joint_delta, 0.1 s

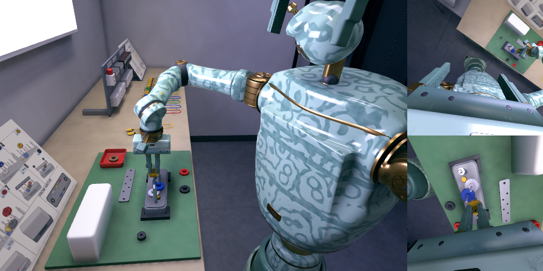R joints 100 62 -99 118 -123 99 136, 425 -283 126, 1 0 -100, 94 -35 1, 13. L joints 171 22 -102 81 -91 145 -174, 298 107 594, 17 0 -99, 0 -100 0, 110. Torso joints 327. Base. Camera 594 389 631, -40 -78 -48, -90 44 4

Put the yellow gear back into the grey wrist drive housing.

R492499499500495493506495 B500500500
